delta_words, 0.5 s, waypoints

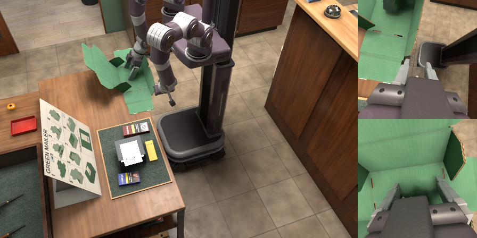R -279 1250 1343, -45 88 -15, -32 0 95, 93. L -91 1217 1162, -20 82 53, 95 4 31, 41. Base. Camera 1270, 0 78 63, 100 0 0

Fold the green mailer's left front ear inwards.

R left 1 down 4 tipaway 1 open 1 L left 17 down 9 away 33 tipaway 4 open 23 B500500500
